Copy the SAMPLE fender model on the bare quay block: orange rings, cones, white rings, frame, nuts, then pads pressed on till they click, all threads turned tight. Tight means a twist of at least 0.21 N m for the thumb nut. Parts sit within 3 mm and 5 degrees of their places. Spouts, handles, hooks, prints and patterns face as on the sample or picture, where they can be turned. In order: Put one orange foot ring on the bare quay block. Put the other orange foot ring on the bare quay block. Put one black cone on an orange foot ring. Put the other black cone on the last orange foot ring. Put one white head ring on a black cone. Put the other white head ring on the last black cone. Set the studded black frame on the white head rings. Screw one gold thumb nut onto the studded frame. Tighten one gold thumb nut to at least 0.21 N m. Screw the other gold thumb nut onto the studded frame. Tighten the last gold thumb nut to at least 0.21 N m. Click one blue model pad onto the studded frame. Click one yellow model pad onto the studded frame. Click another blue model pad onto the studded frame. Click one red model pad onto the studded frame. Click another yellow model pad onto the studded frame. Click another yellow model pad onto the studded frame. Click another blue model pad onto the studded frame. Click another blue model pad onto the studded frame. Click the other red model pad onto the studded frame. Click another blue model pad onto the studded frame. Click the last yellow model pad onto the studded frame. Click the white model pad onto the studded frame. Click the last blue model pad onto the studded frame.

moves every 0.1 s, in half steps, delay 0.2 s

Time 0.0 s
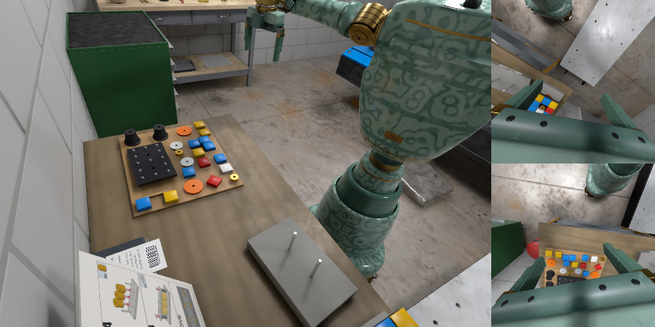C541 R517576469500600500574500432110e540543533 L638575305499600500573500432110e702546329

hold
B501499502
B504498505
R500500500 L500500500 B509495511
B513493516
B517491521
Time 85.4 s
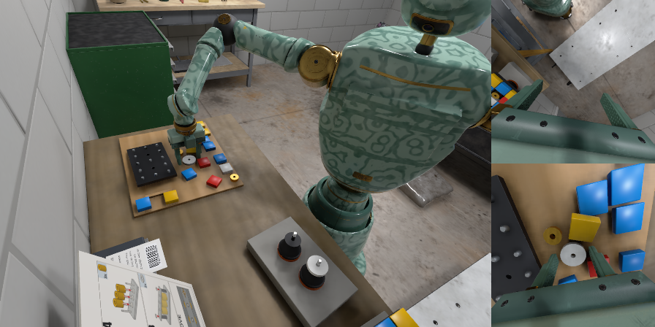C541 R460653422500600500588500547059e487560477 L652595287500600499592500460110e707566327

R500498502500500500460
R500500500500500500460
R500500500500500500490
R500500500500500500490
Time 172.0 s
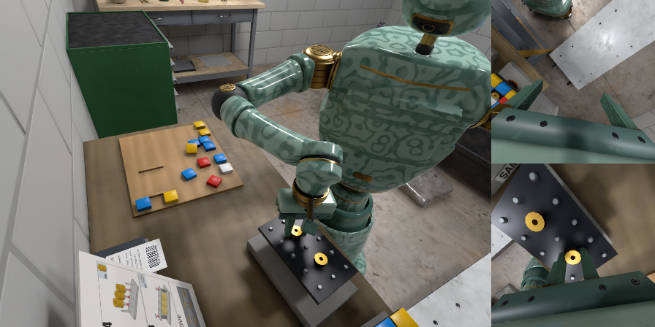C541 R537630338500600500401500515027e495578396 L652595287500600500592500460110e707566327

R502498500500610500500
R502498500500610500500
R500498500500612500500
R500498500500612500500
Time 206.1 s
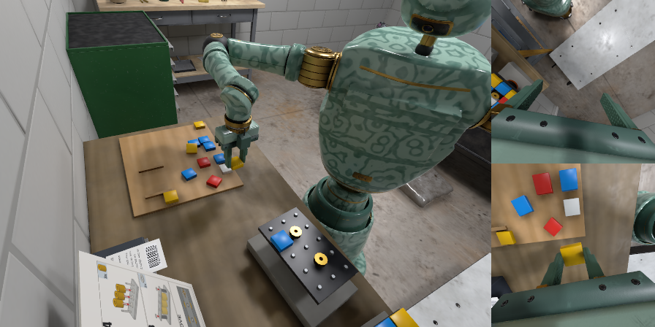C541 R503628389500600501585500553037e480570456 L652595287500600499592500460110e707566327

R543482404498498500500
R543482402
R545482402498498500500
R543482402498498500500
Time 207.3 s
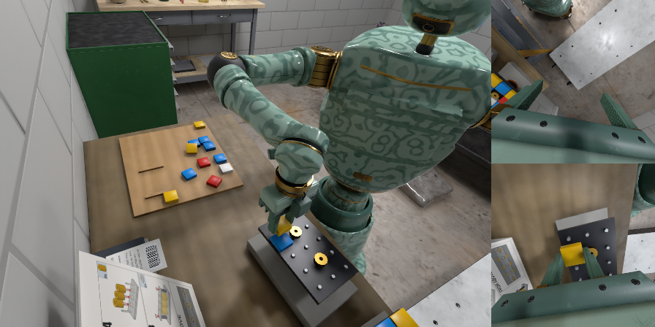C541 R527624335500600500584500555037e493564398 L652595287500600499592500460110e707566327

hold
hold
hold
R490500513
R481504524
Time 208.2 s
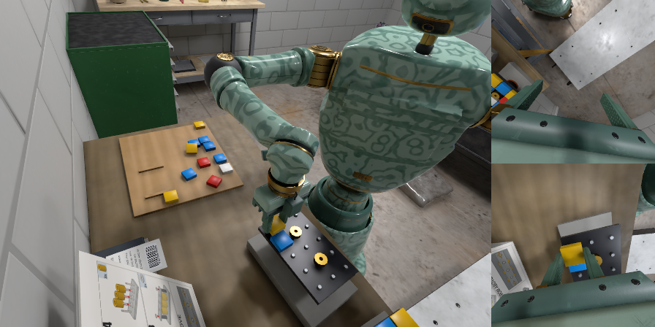C541 R523626340500600500584500555037e490565403 L652595287500600500592500460110e707566327

R500518502
R500516500
R500510500e500498498
hold
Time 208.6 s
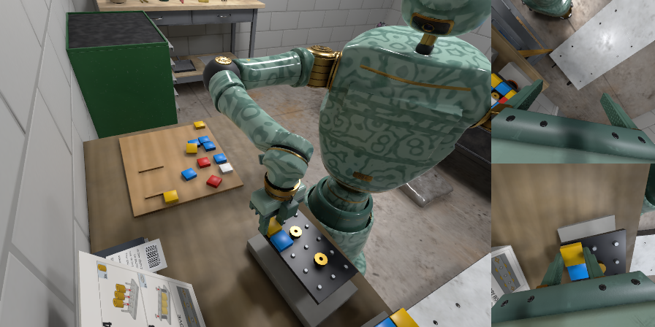C541 R523630340500600500584500555037e489568403 L652595287500600499592500460110e707566327

hold
hold
R500510502
R500516500
R500522500
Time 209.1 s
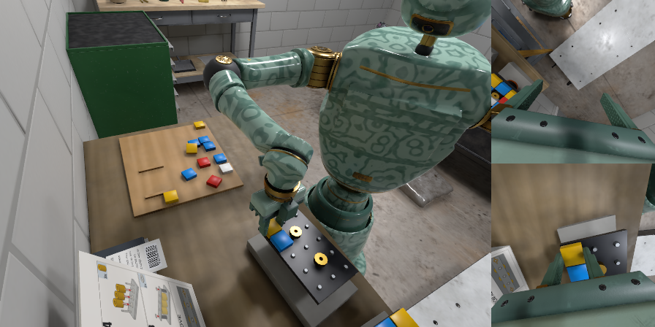C541 R523630340500600499584500555037e489567403 L652595287500600499592500460110e707566327

R500526502
hold
R498526500
hold
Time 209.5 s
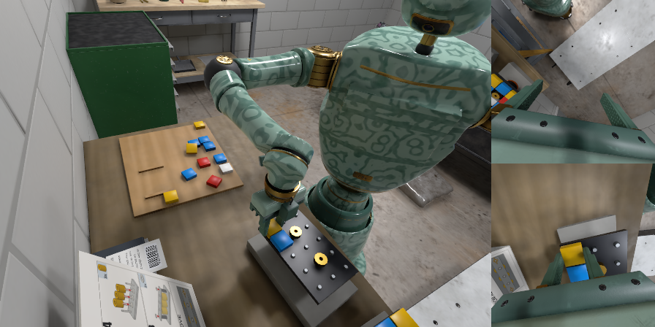C541 R523630340500600499584501555037e489567403 L652595287500600499592500460110e707567327

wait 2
R498514500
R500502502
R500498502
R500496500
hold
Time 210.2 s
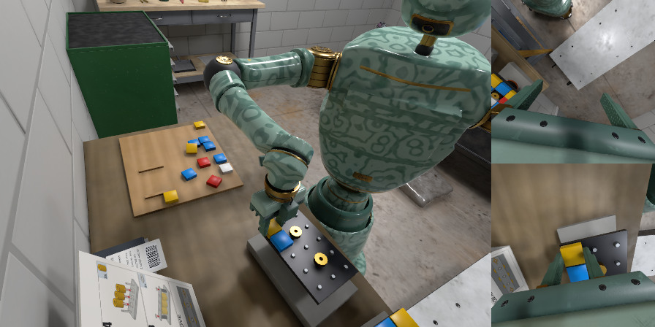C541 R523630340500600500584500555037e489567403 L652595287500600500592500460110e707567327

hold
hold
R500496500500500500510
R500498500500500500509
hold
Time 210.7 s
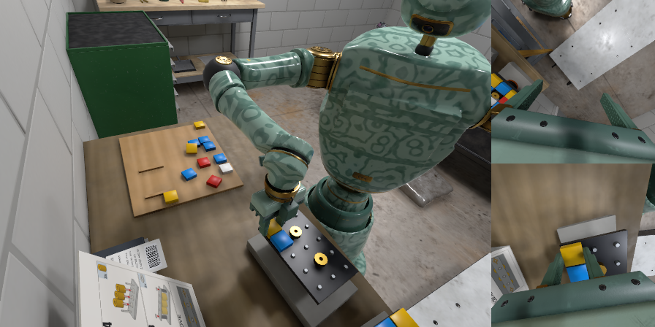C541 R523630340500600500584500555037e489567403 L652595287500600499592500460110e707566327

hold
R500500502
hold
hold
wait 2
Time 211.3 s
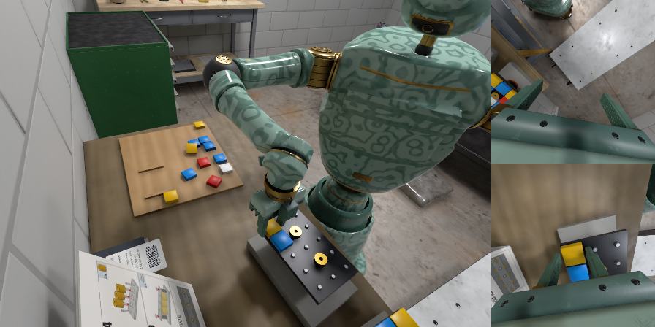C541 R523630340500600500584500555046e489567403 L652595287500600500592500460110e707566327

hold
R502500502
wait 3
R500484502
R498468504
R484464520500498500500
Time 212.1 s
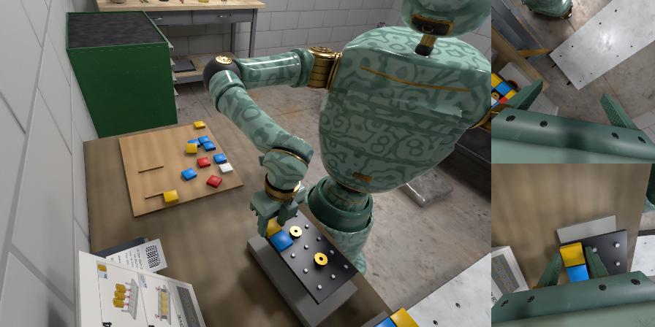C541 R523629340500600500584500555046e489566403 L652595287500600500592500460110e707567327

R463470542
R443488562500498500500
R429506574500496500504
R427520578
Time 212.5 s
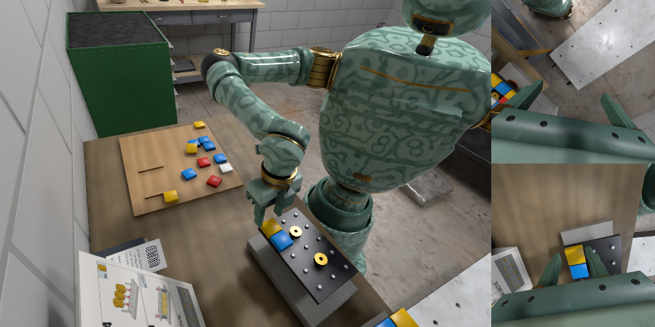C541 R518623346500600499583501556046e485564413 L652595287500600500592500460110e707567327

R429526578502496500500
R429528578502496500500
R427526576500496500500
R429526576500496500500
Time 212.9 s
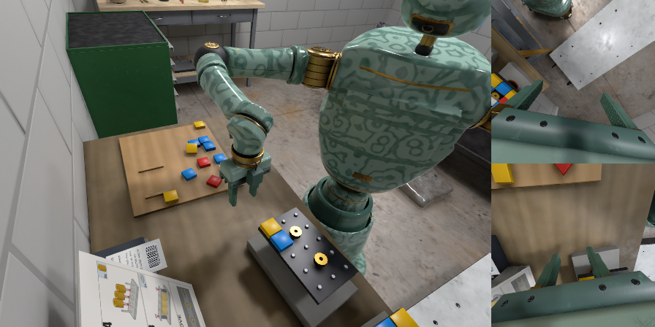C541 R500629365500600500581500558050e479569434 L652595287500600500592500460110e707567327

R429528578502496500500
R429528578502496500500
R427526576
R427526576500498502500
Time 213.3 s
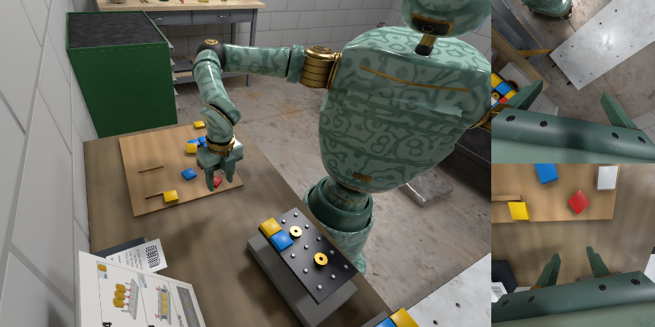C541 R487634380500600500579500561050e479572453 L652595287500600500592500460110e707567327

R429526576500496500500
R438524569
R447520558
R461514542
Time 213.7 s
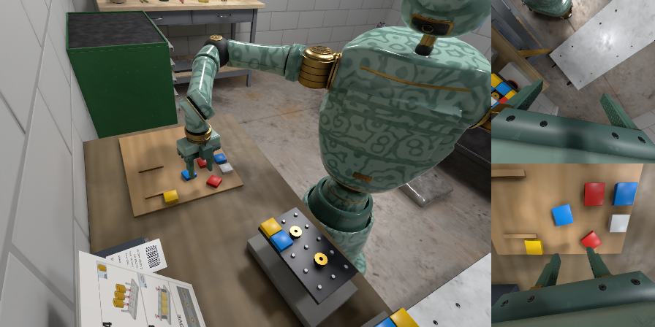C541 R470640398501600500578500563050e483573467 L652595287500600500592500460110e707567327

R475508527
R486504515500498502500
hold
hold
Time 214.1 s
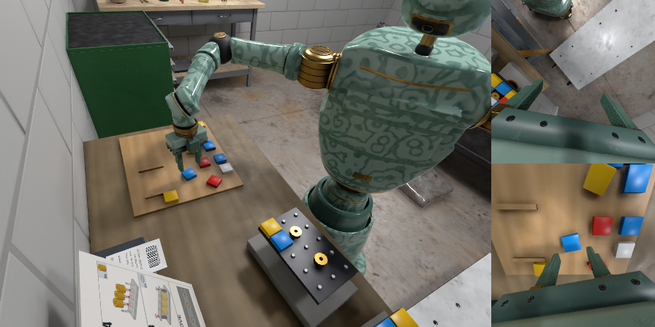C541 R464642404500600500578500563050e484572472 L652595287500600500592500460110e707567327

hold
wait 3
R500498498
hold
hold
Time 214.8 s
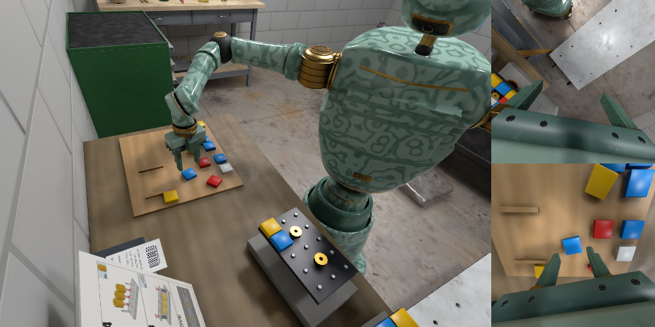C541 R464642404500600500577500564050e484572471 L652595287500600499592500460110e707567327

hold
R500512502
R500526502
R500536502
R498538502
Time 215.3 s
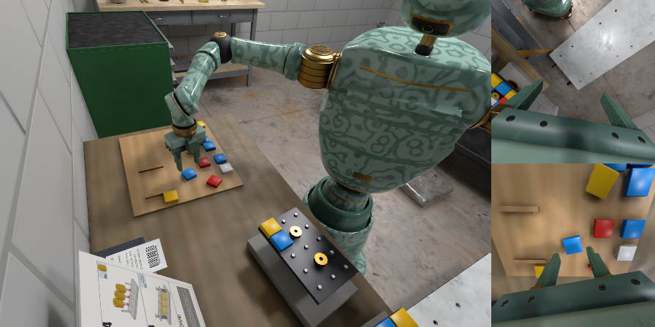C541 R464645404500600500577500563050e484573471 L652595287500600499592500460110e707567327

R500532502
R500524502
R500514502
hold
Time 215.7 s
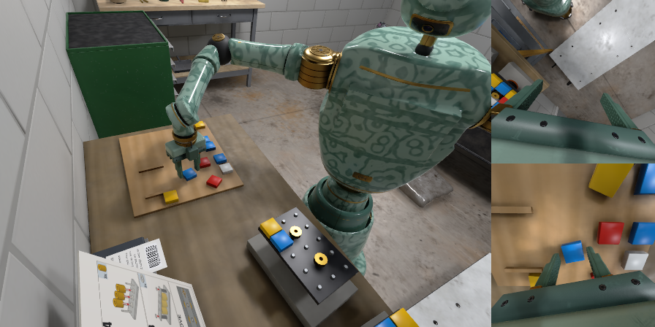C541 R464652405500600500577500564050e483573469 L652595287500600499592500460110e707567327

hold
R502498500500502500460
R502498500500502500460
R500498500500500500460
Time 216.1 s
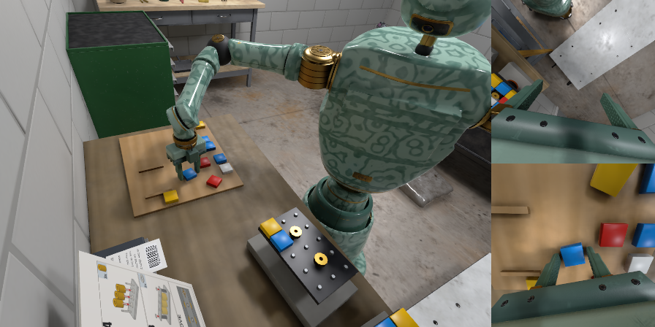C541 R464653405500600500578500563050e483573469 L652595287500600499592500460110e707567327

R500500502500500500490
R500500500500500500490
R500498500500500500490
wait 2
R502484502
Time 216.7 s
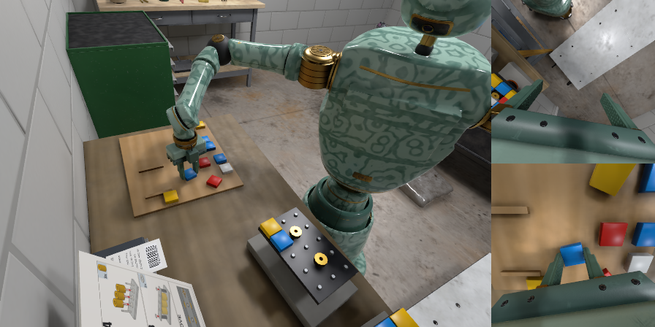C541 R463653404500600500578500563037e483573469 L652595287500600500592500460110e707567327

R502466500
R509446495500498500500
R520434486500494500500
R542434470500486500500
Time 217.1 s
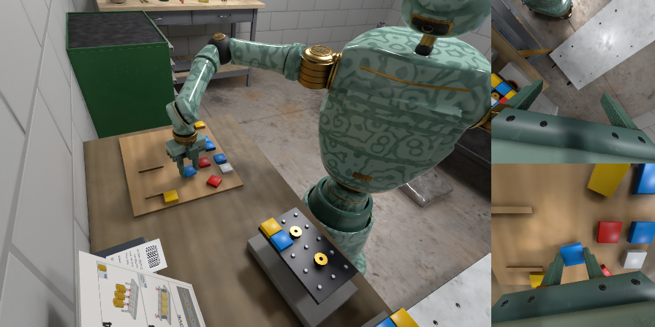C541 R465644404500600500577500564037e484573471 L652595287500600499592500460110e707567327

R564442453500476500500
R577454442502466500500
R581464439502462500500
R583472439500462498500e483494438
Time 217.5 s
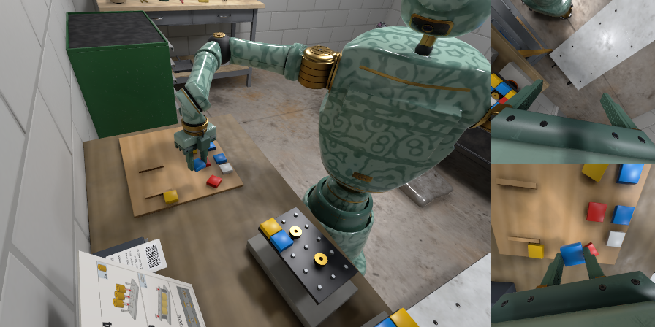C541 R478633393499600500563500578037e482572466 L652595287500600499592500460110e707567327

R585478439500460498500e486490432
R586478437500460500500e486486424
R586480437500462500500
R584480435498462498500
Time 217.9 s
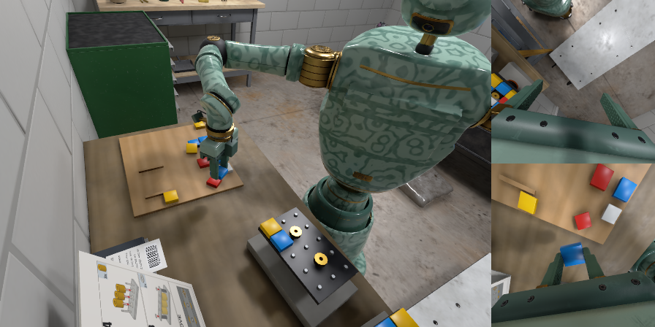C541 R494629381499600500541500591037e479570451 L652595287500600499592500460110e707567327

R586480437498460498500
R585480439500460500500
R586480437500460500500
R586482435500462498500
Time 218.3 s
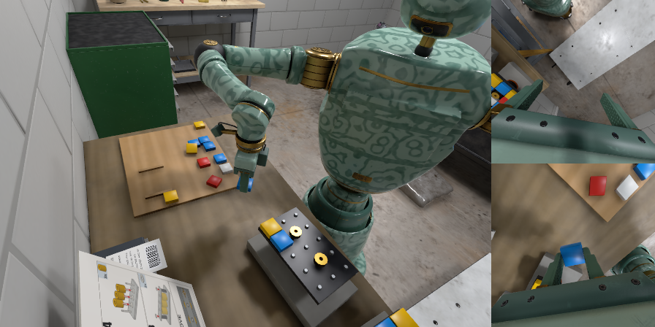C541 R515624366499600500509500600037e480568430 L652595287500600499592500460110e707567327

R586480437498462498500
R584480437498462500500
R586480437498460500500
R586482437498460500500
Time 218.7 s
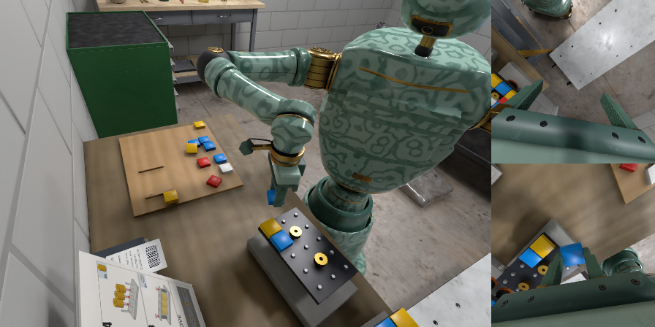C541 R533620351499600501480499598037e486565409 L652595287500600499592500460110e707567327

R586484437498462498500
R586488437500464498500
R583496439500466500500
R573510446498474500500
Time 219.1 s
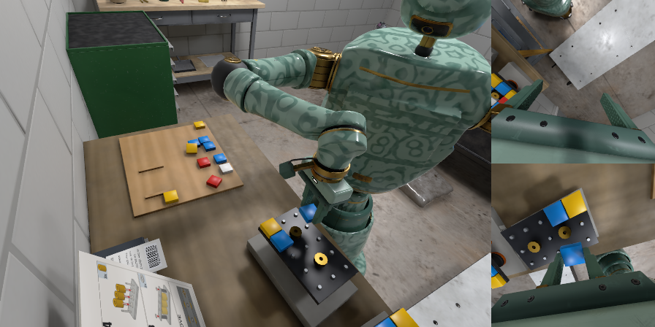C541 R551617338500600501454499589037e499564390 L652595287500600499592500460110e707567327

R557522456498484498500
R533528474
R513528489
R502518498
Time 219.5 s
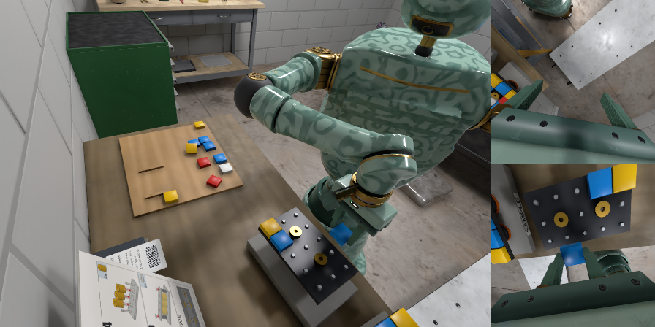C541 R562622330500600501444499583037e510567380 L652595287500600499592500460110e707567327

hold
hold
hold
hold
hold
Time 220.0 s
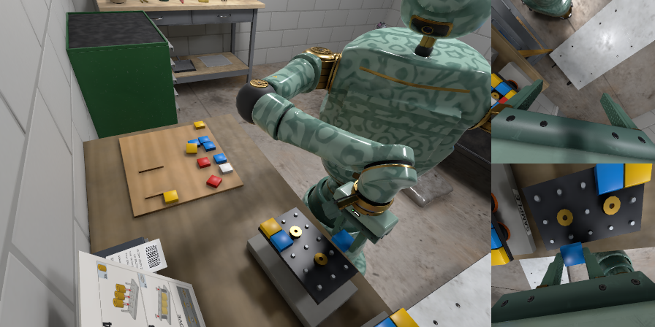C541 R562624329500600500445500583037e510569379 L652595287500600500592500460110e707567327

hold
R500498504
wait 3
R487502492
R476506485
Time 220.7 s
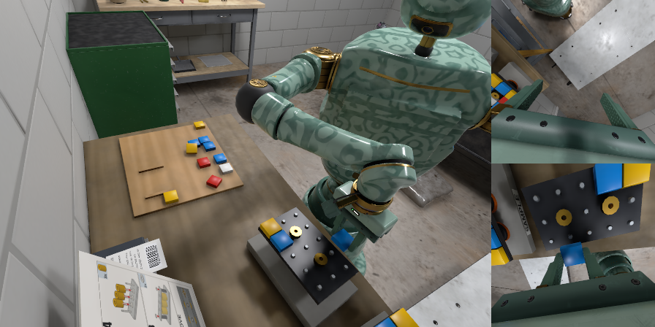C541 R562624330500600500445500583037e510569380 L652595287500600500592500460110e707567327

R474512485
R481518488
R491518493498500502500
R498516498
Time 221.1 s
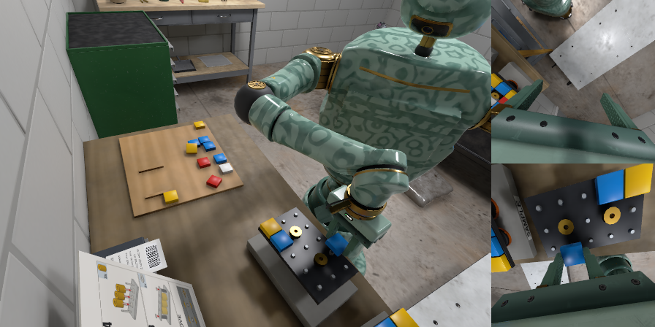C541 R557626327501600501445500583037e509572380 L652595287500600500592500460110e707567327

R500516502
R500516502
R500512502
hold
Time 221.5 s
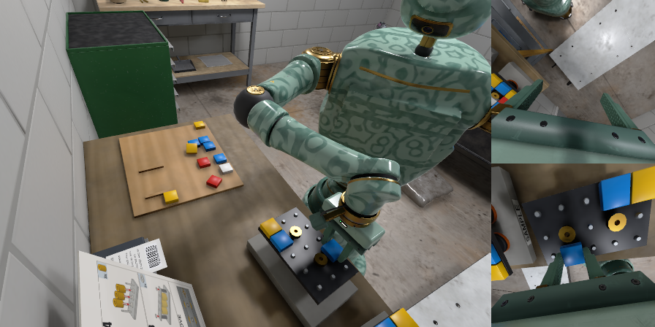C541 R556630326500600500445500583037e509574380 L652595287500600500592500460110e707567327

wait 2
R500510502
R500518502
R500524502
R500528502
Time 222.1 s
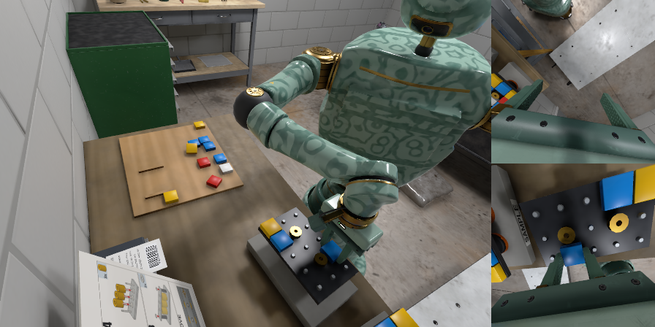C541 R556630326500600499445501583037e509574380 L652595287500600499592500460110e707567327

hold
hold
hold
R500514502
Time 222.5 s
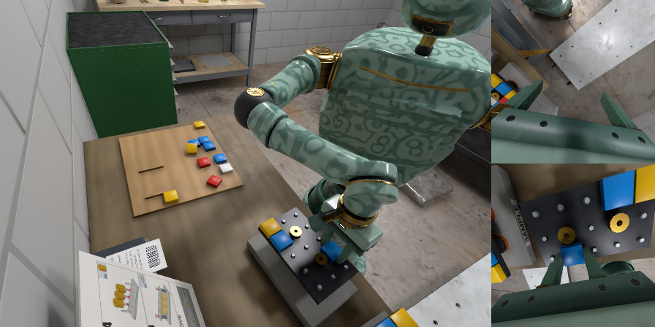C541 R556631326500600499445500583037e509575380 L652595287500600499592500460110e707567327

R500504502
R500498502
R500496502
hold
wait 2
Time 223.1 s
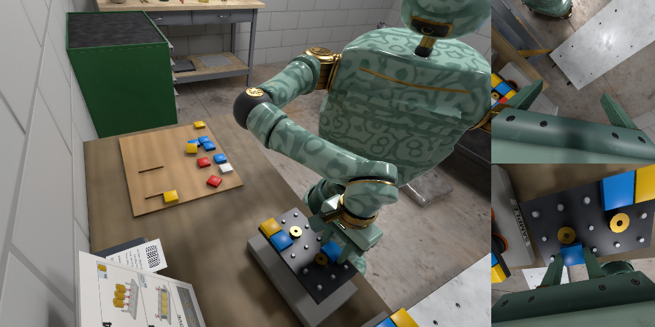C541 R556630326500600500445500583037e509574380 L652595287500600500592500460110e707567327

R500498502500500500510
R500498502500500500508
hold
hold
hold
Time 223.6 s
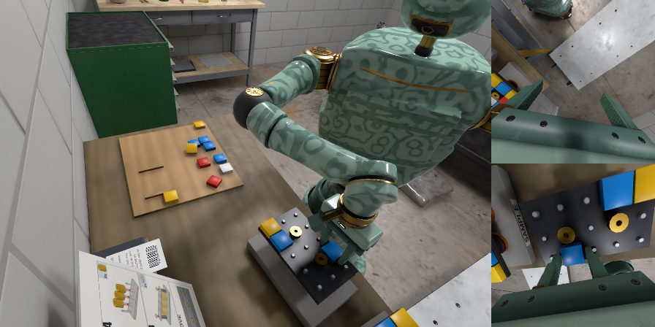C541 R556630327500600500445500583045e509574380 L652595287500600499592500460110e707567327

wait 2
R500484502
R498466504
R486450519
R468446537
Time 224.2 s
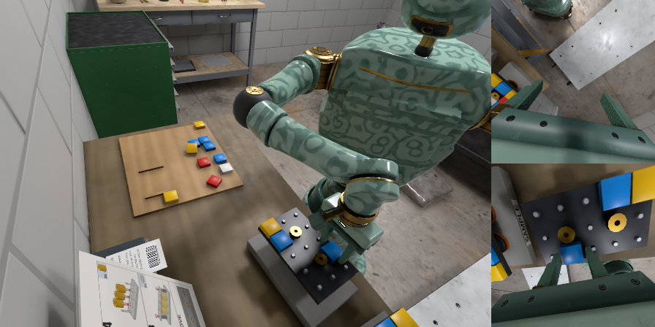C541 R556627327500600500445500583045e509572381 L652595287500600500592500460110e707567327

R445462560500502500500
R431482577502504500505
R424500586502504500500
R424510586502504500500
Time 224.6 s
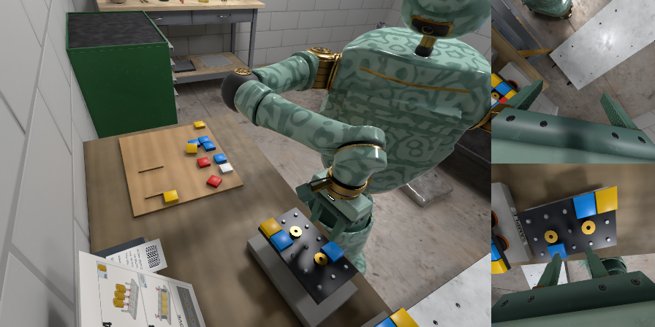C541 R546619338500600499446501584050e498567391 L652595287500600500592500460110e707567327

R424518586502504500500
R424520586502504500500
R424522586502504500500
R424522586502504500500
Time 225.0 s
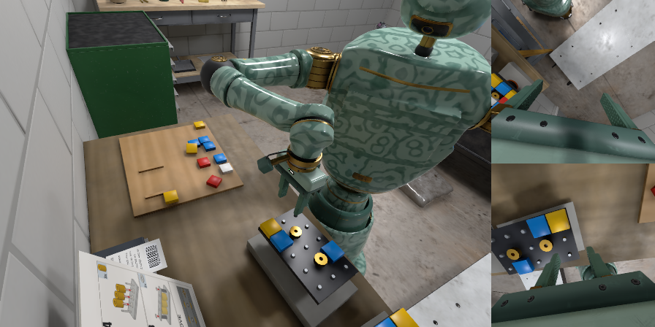C541 R530622356500600499449501586050e485569412 L652595287500600500592500460110e707567327

R424522586502504500500
R424522586502504500500
R424522586500504500500
R426520586500504500500
